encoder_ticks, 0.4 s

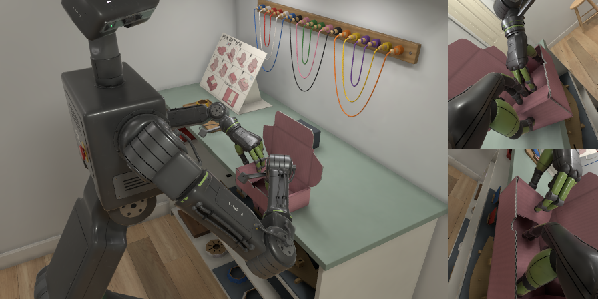R joints 36 30 -55 102 47 -58 -17, 456 -39 834, 17 -3 -98, 38 92 4, 96, tips 15 -13 123, 23 101 126, 6 106 125, -10 40 66, -21 39 59. L joints 24 35 -33 100 80 -56 -55, 459 89 877, 22 -29 -93, -19 92 -33, 35, tips 15 -23 124, 23 -78 125, 6 -69 125, -10 -40 60, -21 -40 55. Torso joints 461. Base. Camera -153 -862 1614, 40 76 -51, 88 -48 -2
2456,2390,1417,3208,2584,1388,1857,96,15,-13,123,23,101,126,6,106,125,-10,40,66,-21,39,59,2323,2449,1674,3191,2953,1407,1427,35,15,-23,124,23,-78,125,6,-69,125,-10,-40,60,-21,-40,55,461,0,0,2048

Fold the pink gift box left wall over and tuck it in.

2445,2387,1410,3191,2579,1401,1850,87,21,2,127,24,92,128,6,106,126,-10,41,65,-21,39,59,2375,2429,1603,3192,2808,1363,1515,36,15,-22,124,23,-77,125,6,-70,125,-10,-40,63,-21,-40,57,460,0,0,2048
